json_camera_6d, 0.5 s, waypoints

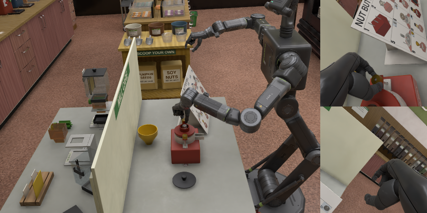R 193 -377 2157, -44 79 43, -90 -36 -26, 22, tips 15 21 124, 15 73 125, 7 43 74, -10 40 66, -22 39 60. L 127 72 1788, 6 86 50, 39 44 -81, 8, tips 21 -31 124, 15 -62 125, 7 -45 63, -11 -43 56, -22 -42 51. Base. Camera 1133, -7 -86 -50
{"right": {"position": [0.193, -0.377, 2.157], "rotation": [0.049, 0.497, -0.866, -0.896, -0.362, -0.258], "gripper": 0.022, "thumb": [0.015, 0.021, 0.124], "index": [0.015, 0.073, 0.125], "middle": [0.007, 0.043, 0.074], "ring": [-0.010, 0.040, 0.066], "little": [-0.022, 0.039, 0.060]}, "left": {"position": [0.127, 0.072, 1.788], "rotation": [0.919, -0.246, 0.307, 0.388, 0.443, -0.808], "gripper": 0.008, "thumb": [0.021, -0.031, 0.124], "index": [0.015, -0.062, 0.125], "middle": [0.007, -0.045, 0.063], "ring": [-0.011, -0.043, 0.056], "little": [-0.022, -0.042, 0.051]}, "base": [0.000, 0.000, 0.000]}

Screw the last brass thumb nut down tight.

{"right": {"position": [0.193, -0.377, 2.158], "rotation": [0.048, 0.496, -0.867, -0.895, -0.363, -0.258], "gripper": 0.022, "thumb": [0.015, 0.021, 0.124], "index": [0.015, 0.073, 0.125], "middle": [0.006, 0.043, 0.075], "ring": [-0.010, 0.040, 0.065], "little": [-0.021, 0.039, 0.060]}, "left": {"position": [0.127, 0.071, 1.788], "rotation": [0.922, -0.244, 0.301, 0.382, 0.444, -0.810], "gripper": 0.014, "thumb": [0.021, -0.025, 0.124], "index": [0.015, -0.068, 0.125], "middle": [0.006, -0.045, 0.063], "ring": [-0.011, -0.043, 0.055], "little": [-0.022, -0.041, 0.051]}, "base": [0.000, 0.000, 0.000]}
